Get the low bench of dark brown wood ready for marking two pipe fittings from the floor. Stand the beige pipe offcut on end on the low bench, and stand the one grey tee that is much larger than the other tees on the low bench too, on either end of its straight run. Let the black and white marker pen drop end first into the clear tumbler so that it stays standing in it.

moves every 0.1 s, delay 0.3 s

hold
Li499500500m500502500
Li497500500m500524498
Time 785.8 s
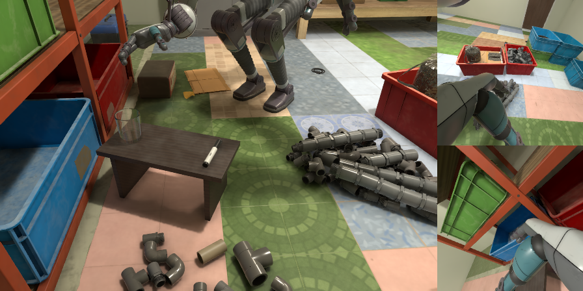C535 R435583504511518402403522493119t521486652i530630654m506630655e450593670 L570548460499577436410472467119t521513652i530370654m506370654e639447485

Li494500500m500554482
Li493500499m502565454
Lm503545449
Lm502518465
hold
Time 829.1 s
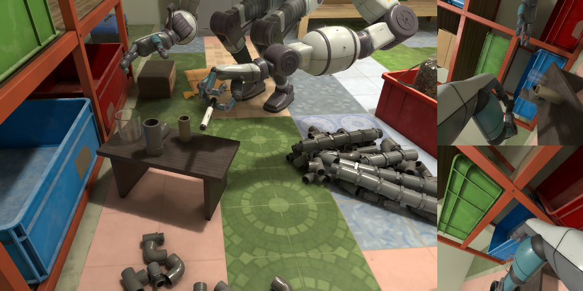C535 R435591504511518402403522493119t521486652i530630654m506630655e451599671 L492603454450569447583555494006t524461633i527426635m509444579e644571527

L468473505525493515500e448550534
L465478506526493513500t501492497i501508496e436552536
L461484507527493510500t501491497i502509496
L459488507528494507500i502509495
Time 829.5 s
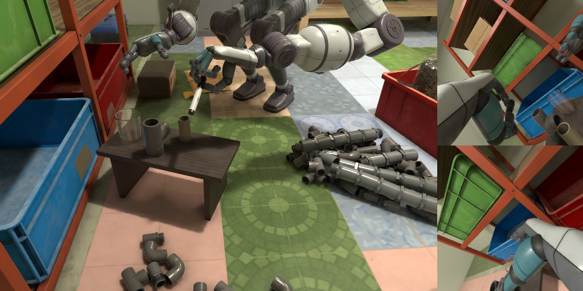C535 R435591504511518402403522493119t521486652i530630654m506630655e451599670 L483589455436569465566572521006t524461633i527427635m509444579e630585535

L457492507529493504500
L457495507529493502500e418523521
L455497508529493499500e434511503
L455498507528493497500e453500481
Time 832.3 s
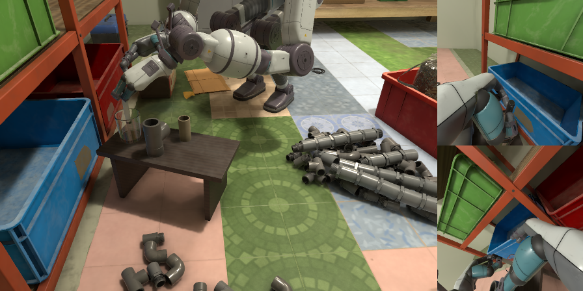C535 R435591504511518402403522493119t521486652i530630654m506630655e451599670 L426608467438574526539500592006t524462633i527426635m509444579e566600532

hold
hold
hold
hold
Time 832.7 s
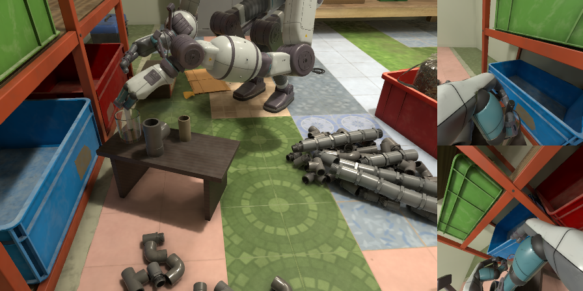C535 R435591504511518402403522493119t521486652i530630654m506630655e451599670 L426612467438574526539500592006t524462633i527426635m509444579e567601533

Lt500498499i500502499
L500499500t499500500i500501500
Lt500501500i500499500
L500498500
Lt501501500i500499500
L500497499i500499500
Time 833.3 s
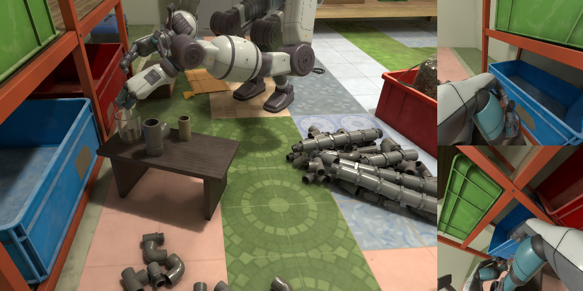C535 R435591504511518402403522493119t521486652i530630654m506630655e451599670 L426612467438574526539500592008t524463633i527426636m509444579e567601534

L503492498t500505500i499495500m500500501
L507485497t500508501i499490499m500501506
L513476495500500501500t500509501i499488499m500502509
L517470492501501502500t500509501i499489499m500502509e514495486
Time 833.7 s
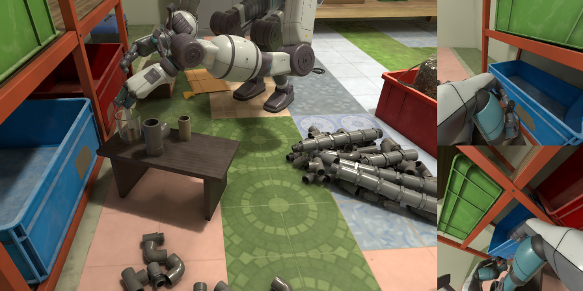C535 R435591504511518402403522493119t521486652i530630654m506630655e451599670 L426611466438574526539500592010t524464633i526424636m509444579e567601533

L522468490502501503500t498509507i498490505m500500507e519494485
L524469489502500505500t497510512i497490510m500499505e520494488
L524473490502500505500t496506510i498495508
L521477490502500505500t499502504i498496506
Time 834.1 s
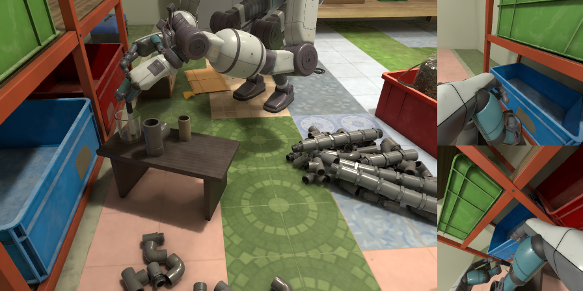C535 R435591504511518402403522493119t521486652i530630654m506630655e451599670 L432600464437573527539501592027t524476635i525410635m509447589e572599529

L517483491502500503500i499498503
L513487494502500502500t501500499
L508493497t501500499
L503497499
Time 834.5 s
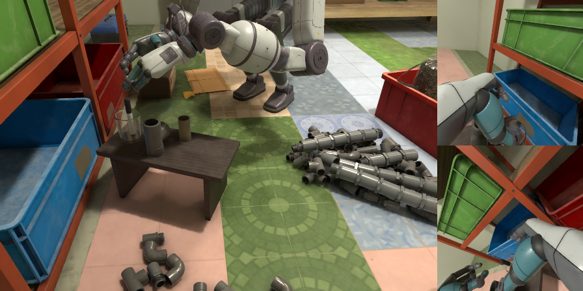C535 R435591504511518402403522493119t521486652i530630654m506630655e451599671 L441590460432568528539501592040t521483646i522401646m509445592e579598526

L500500500
hold
hold
hold
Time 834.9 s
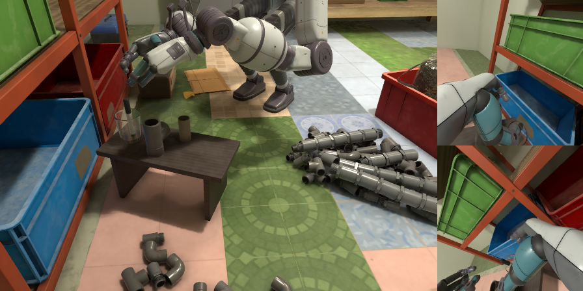C535 R435591504511518402403522493119t521486652i530630654m506630655e451599670 L443587459431567529539500592040t522483645i522400647m509445592e581597526

hold
hold
hold
hold
